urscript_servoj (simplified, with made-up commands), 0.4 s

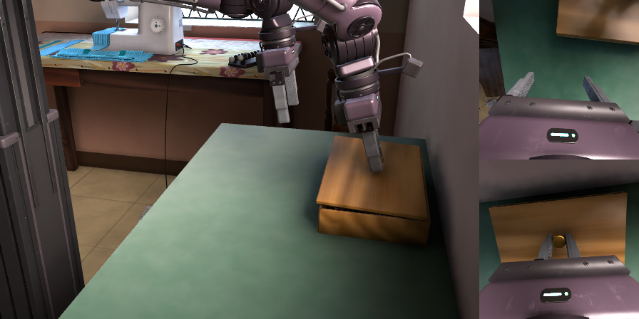R joints 49 -11 -79 35 -43 -45 112, 534 89 71, 29 -2 -96, -3 -100 1, 25. L joints -24 5 -1 112 -18 -78 21, 363 216 111, 17 0 -99, 0 -100 0, 100. Torso joints 932. Base. Camera 514 -738 428, -23 88 -41, 97 25 -1
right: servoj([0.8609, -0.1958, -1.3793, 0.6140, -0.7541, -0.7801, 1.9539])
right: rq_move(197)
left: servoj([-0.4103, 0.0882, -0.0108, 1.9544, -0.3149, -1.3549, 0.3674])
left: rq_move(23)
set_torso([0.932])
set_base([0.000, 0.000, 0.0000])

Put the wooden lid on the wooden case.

right: servoj([0.8508, -0.1794, -1.4185, 0.6393, -0.6954, -0.7820, 1.9492])
right: rq_move(255)
left: servoj([-0.4102, 0.0891, -0.0124, 1.9550, -0.3140, -1.3552, 0.3683])
set_base([0.000, 0.000, -0.0001])
